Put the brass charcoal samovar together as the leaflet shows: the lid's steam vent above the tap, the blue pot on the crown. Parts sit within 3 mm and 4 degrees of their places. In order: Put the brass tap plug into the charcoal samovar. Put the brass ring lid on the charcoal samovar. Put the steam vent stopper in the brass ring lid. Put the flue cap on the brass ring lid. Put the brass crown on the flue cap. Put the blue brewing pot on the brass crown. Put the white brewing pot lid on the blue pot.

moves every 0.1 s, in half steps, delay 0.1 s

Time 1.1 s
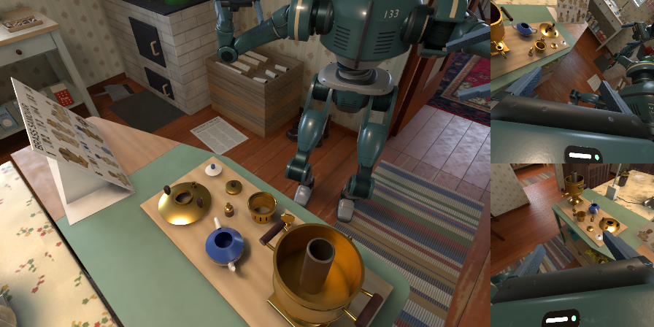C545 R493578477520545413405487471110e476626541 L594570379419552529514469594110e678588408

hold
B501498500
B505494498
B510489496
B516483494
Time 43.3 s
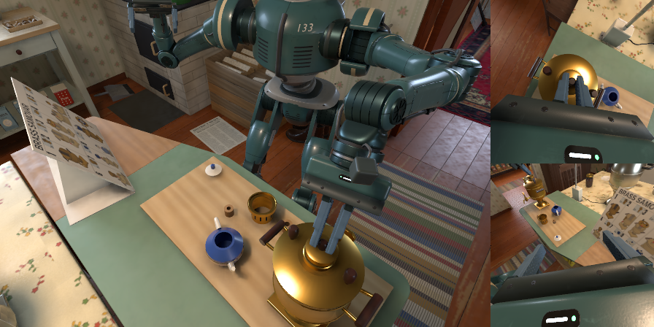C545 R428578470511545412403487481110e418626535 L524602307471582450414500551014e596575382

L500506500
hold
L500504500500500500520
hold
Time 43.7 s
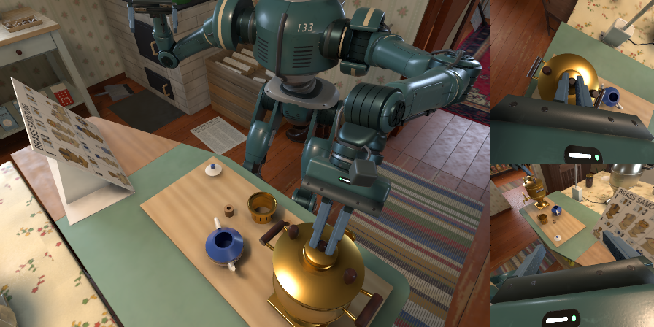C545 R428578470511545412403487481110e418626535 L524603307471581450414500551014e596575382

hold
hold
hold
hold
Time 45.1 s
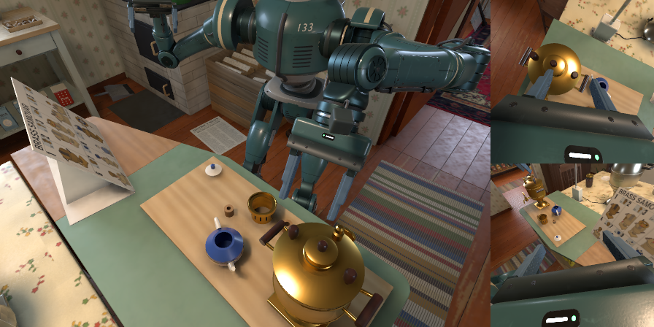C545 R428578470511545412403487481110e418626535 L519595323469581451416501554075e600570383

L468544590501510501500
L471554584500510500500
L472564577500512500500
L474574568503512500500
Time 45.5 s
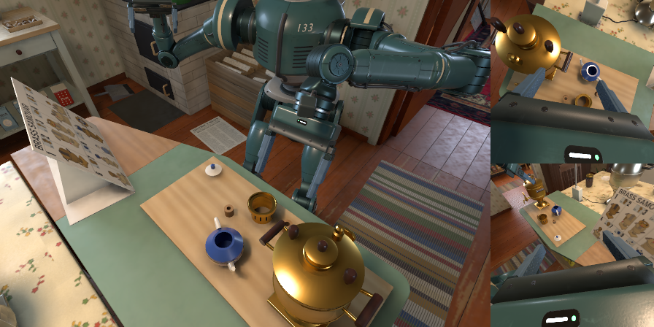C545 R428578470511545412403488481110e418626535 L512603341465581453420501560098e603573384

L478582558503512500500
L479588554500512500500
L482592551500510500500e497530495
L484590545500508500500e494528495
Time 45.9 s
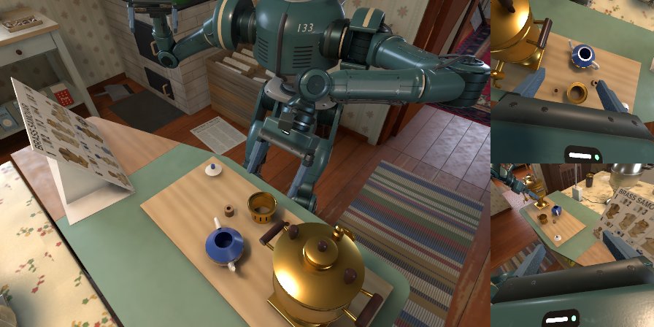C545 R428578470511545412403487481110e418626535 L507620355461581456425500566098e603579383

L487586539500508500500
L488580535500506500500
L491562525
L494546516
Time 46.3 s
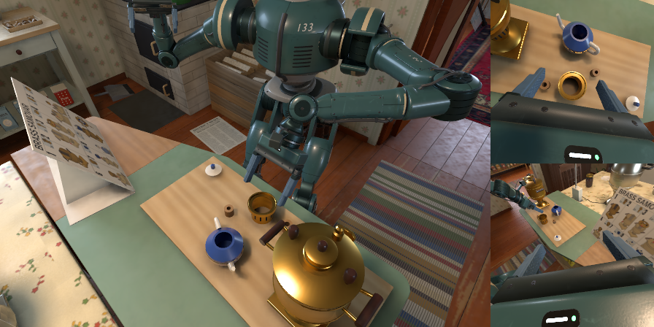C545 R428578470511545412403487481110e418626535 L504638363459581458429500570098e601586381

L498524506
L499508501
hold
hold
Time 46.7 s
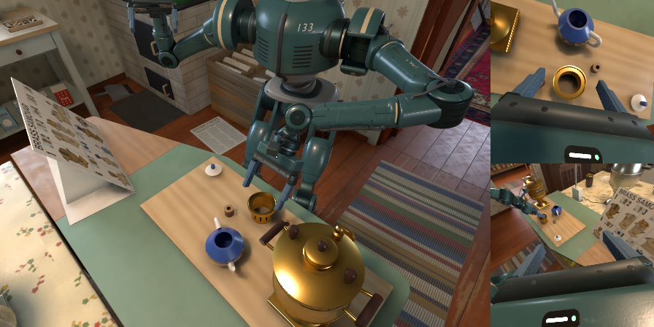C545 R428578470511545412403487481110e418626535 L503644365459581458429500570098e600589381

L500516500
L501530499
L501538499
L500536500500502500500e497512500
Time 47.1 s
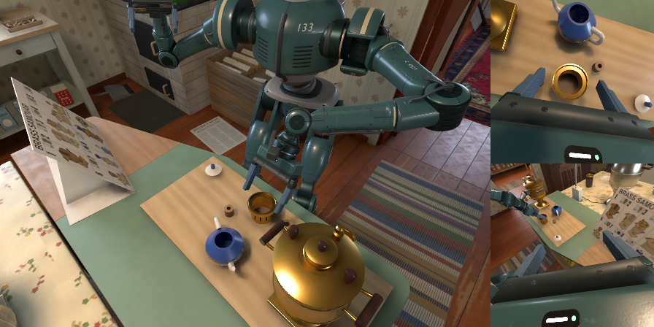C545 R428578470511545412403487481110e418626535 L503648365459581458429500570098e600591381

L499532501e497510500
L500522500e497508500
hold
L500504500
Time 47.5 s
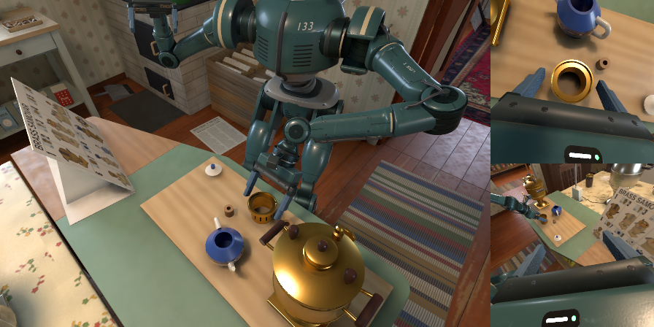C545 R428578470511545412403488481110e418626535 L503654365459581459430500571098e599593381

hold
L500500500500500500470
hold
hold
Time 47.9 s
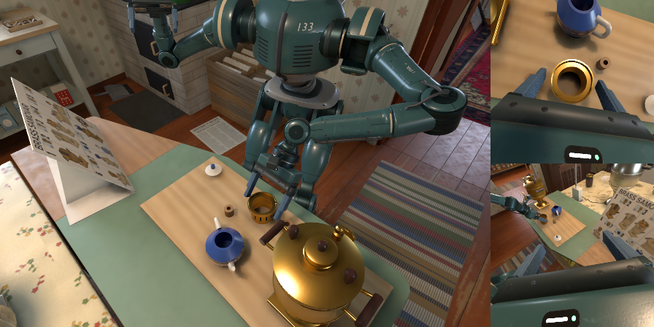C545 R428578470511545412403487481110e418626535 L503654365458581459430500571090e599594381

hold
hold
hold
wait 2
L501478496500498500490
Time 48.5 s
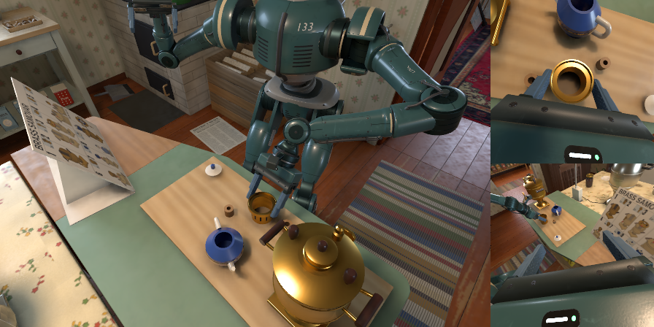C545 R428578470511545412403487481110e418626535 L503654365459581459430500571076e599594381

L504454490
L506424481500496500500
L510406474500492500500
L511396470500490500500e507448504
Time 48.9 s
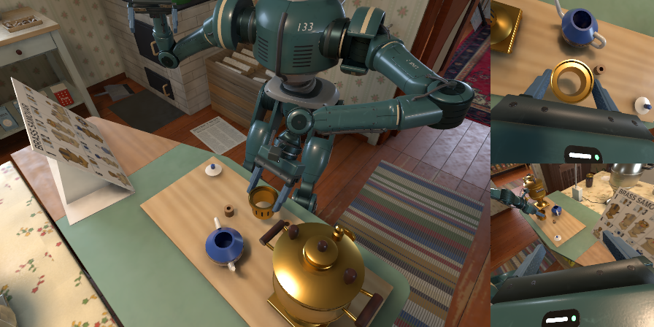C545 R428578470511545412403488481110e418626535 L504643362460581458428500569075e601590381

L512396468500488500500e506446505
L512396465500486500500
L514396464500486500500
L515396462500486500500
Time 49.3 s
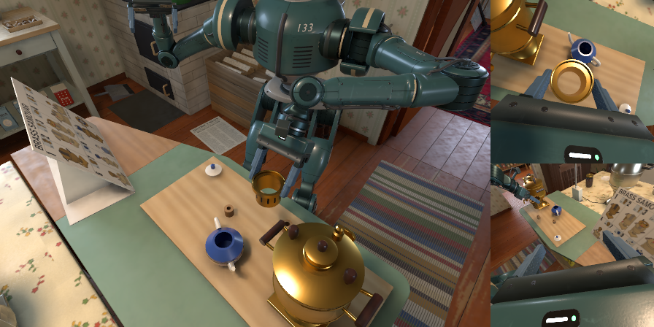C545 R428578470511545412403487481110e418626535 L507621355464581455422500562075e602580382

L515400459500486500500
L519402452500486500500
L520406445500484500500
L523414435499484501500e488462508
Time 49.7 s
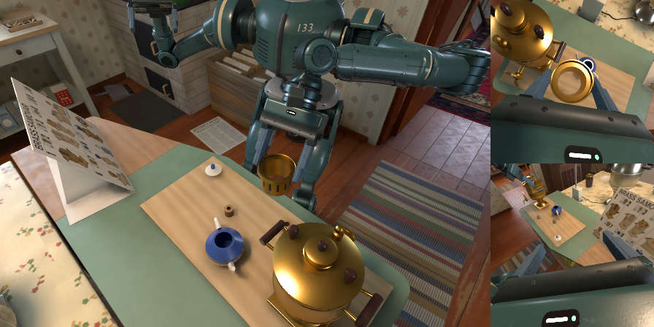C545 R428578470511545412403487481110e418626535 L510600346469582452416500554075e601572383

L527424428497486500500
L532436416499486499500
L534452407500488500500
L535478400499488501500
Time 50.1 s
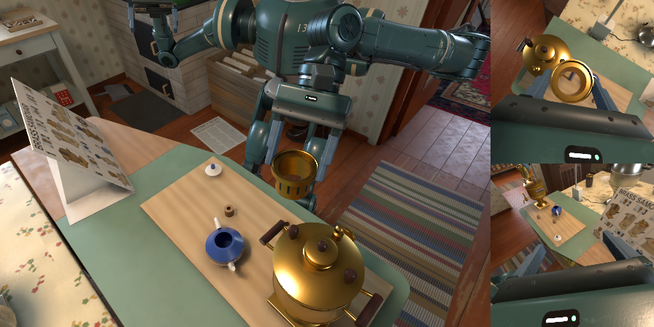C545 R428578470511545412403487481110e418626535 L516585330474582448411500545075e597565385

L536502403497490500500
L531522415499492499500
L523536435
L513540458
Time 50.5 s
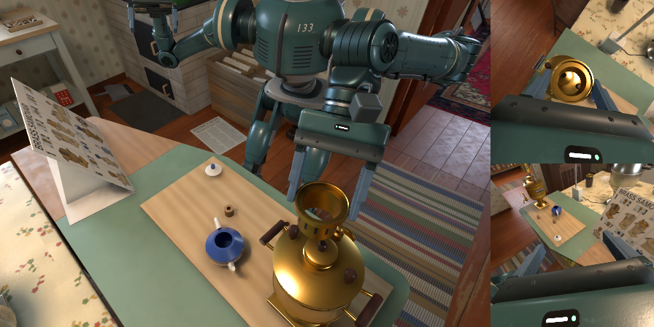C545 R428578470511545412403487481110e418626535 L523586311477582447408500539075e592566383

L507536480
L504522493
hold
hold
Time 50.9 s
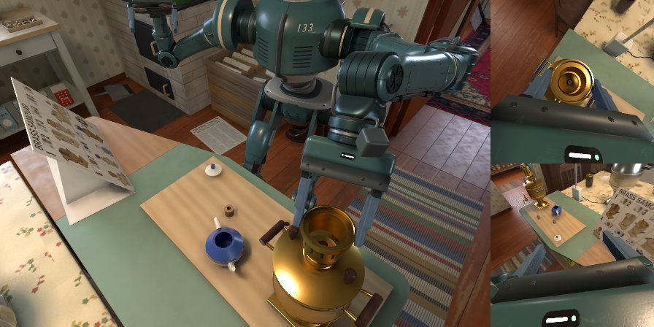C545 R428578470511545412403487481110e418626535 L524592307477581446408500539075e592569382

hold
L499502501
L497506500
L499508499
L500510500
L501510501
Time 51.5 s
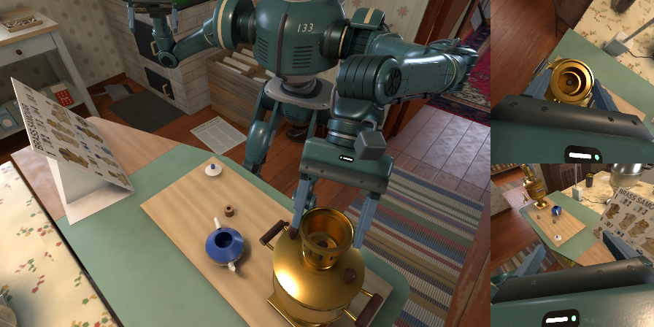C545 R428578470511545412403487481110e418626535 L524593307477581446408500539075e592570382

L500510500
L500510500
L500512500
L500512500
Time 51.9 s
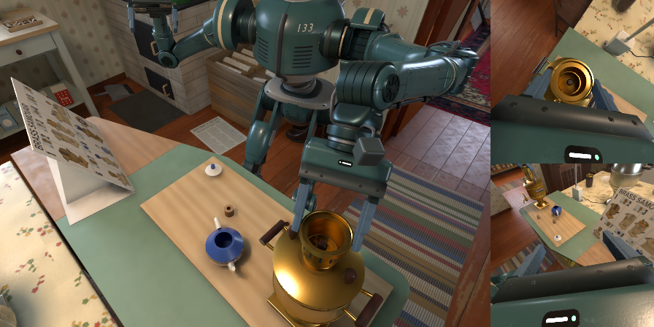C545 R428578470511545412403487481110e418626535 L524596307477581446408500539075e593571382

L500510500
L500510500
L500510500
L500510500
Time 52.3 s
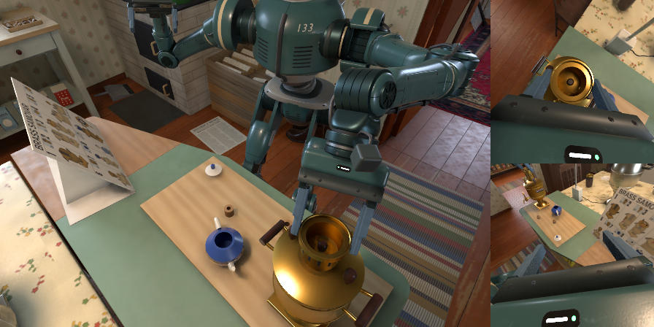C545 R428578470511545412403487481110e418626535 L524598307477581446408500539075e594572382

L501508501
L501506501
L500506500
hold
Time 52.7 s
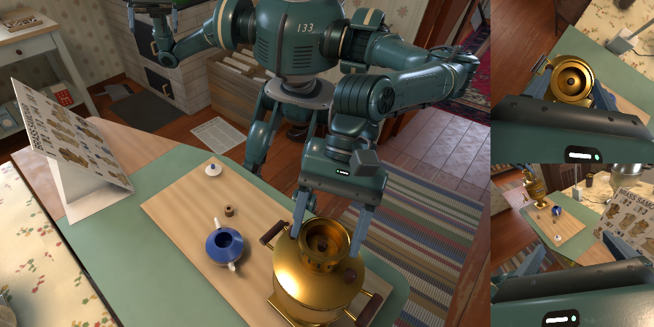C545 R428578470511545412403487481110e418626535 L524600307477581446408500539075e594573382

L500502500
L500502500500500500523
hold
hold
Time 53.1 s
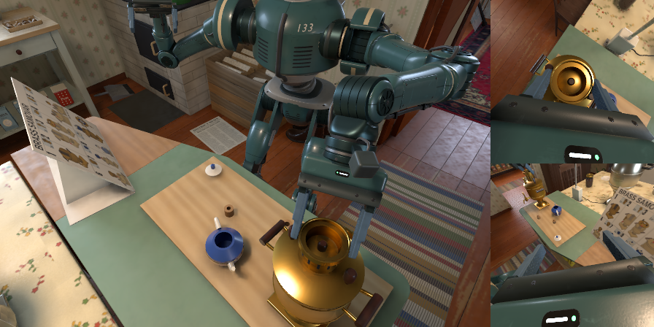C545 R428578470511545412403487481110e418626535 L524600307477581446408500539077e594573382

hold
hold
hold
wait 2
L500478500
